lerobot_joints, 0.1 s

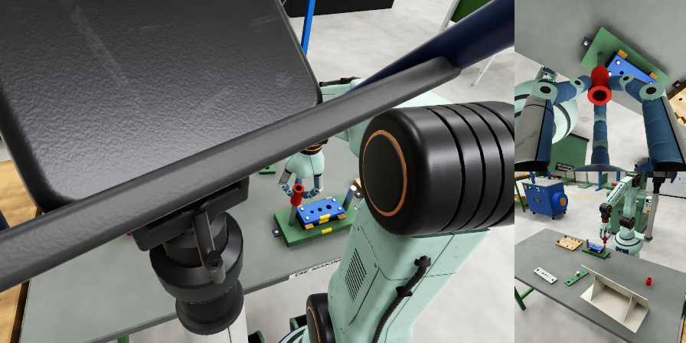R joints 13 -13 125 3 57 72, 290 -66 192, 1 0 -100, 5 -100 0, 25, tips 0 -20 146, 17 10 146, -18 11 146. Torso joints 175. Base. Camera -119 211 759, 64 -25 -73, -33 -94 3
{"j1.pos": 13.5, "j2.pos": -13.5, "j3.pos": 125.2, "j4.pos": 3.3, "j5.pos": 56.9, "j6.pos": 72.2, "grip.pos": 17, "thumb_x.pos": 0.0, "thumb_y.pos": -20.4, "thumb_z.pos": 146.4, "index_x.pos": 16.6, "index_y.pos": 9.6, "index_z.pos": 146.4, "middle_x.pos": -18.3, "middle_y.pos": 10.6, "middle_z.pos": 146.0, "t1.pos": 174.6, "forward.pos": 0.0, "left.pos": 0.0, "turn_left.pos": 0.0}

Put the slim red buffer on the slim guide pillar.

{"j1.pos": 13.7, "j2.pos": -12.4, "j3.pos": 125.9, "j4.pos": 3.4, "j5.pos": 55.2, "j6.pos": 71.8, "grip.pos": 7, "thumb_x.pos": 0.0, "thumb_y.pos": -13.2, "thumb_z.pos": 143.5, "index_x.pos": 9.5, "index_y.pos": 2.7, "index_z.pos": 142.5, "middle_x.pos": -10.1, "middle_y.pos": 6.6, "middle_z.pos": 142.2, "t1.pos": 174.6, "forward.pos": 0.0, "left.pos": 0.1, "turn_left.pos": 0.0}
